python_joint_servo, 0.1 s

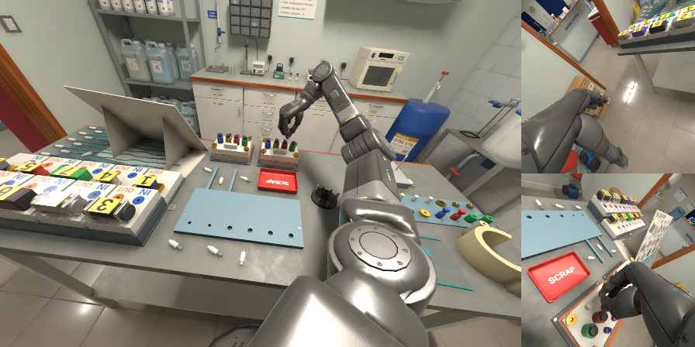R joints 77 76 -39 52 104 -107 -75, 406 -601 156, 0 0 -100, 52 85 0, 0, tips 16 43 122, 24 51 126, 5 49 125, -10 42 60, -21 40 54. L joints 74 112 -24 102 110 -95 2, 260 522 330, 0 0 -100, -100 0 0, 96, tips 15 12 123, 21 -106 124, 4 -106 125, -13 -107 122, -28 -104 102. Torso joints 232. Base. Head -48 38. Camera 98 -65 477, 47 -59 -66, -74 -67 7
right.servo_j([1.344, 1.326, -0.679, 0.916, 1.813, -1.872, -1.317])
right.gripper.move(0.000)
right.move_thumb(0.016, 0.043, 0.122)
right.move_index(0.024, 0.051, 0.126)
right.move_middle(0.005, 0.049, 0.125)
right.move_ring(-0.010, 0.042, 0.060)
right.move_little(-0.021, 0.040, 0.054)
left.servo_j([1.297, 1.956, -0.419, 1.774, 1.925, -1.666, 0.040])
left.gripper.move(0.096)
left.move_thumb(0.015, 0.012, 0.123)
left.move_index(0.021, -0.106, 0.124)
left.move_middle(0.004, -0.106, 0.125)
left.move_ring(-0.013, -0.107, 0.122)
left.move_little(-0.028, -0.104, 0.102)
torso.move(0.232)
base.move(0.000, 0.000, 0.000)
head.move(-0.841, 0.655)

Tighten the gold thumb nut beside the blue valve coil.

right.servo_j([1.342, 1.329, -0.679, 0.918, 1.816, -1.871, -1.317])
right.move_thumb(0.015, 0.044, 0.122)
right.move_index(0.023, 0.049, 0.125)
right.move_middle(0.005, 0.048, 0.124)
left.servo_j([1.298, 1.957, -0.419, 1.775, 1.926, -1.667, 0.040])
base.move(0.005, 0.005, 0.073)
